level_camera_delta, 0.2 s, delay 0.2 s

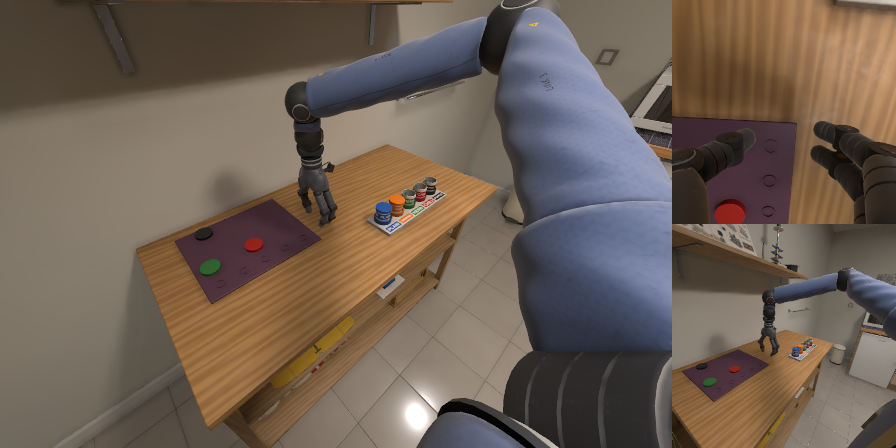R -66 530 681, 3 100 -1, 66 -3 -75, 65, tips 0 -44 176, 15 43 178, -15 43 178. Base. Head -24 40. Camera 628, 0 64 76, 100 0 0

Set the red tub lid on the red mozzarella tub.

R405511473500500501501t500499500i500500500m500500500 B500500500
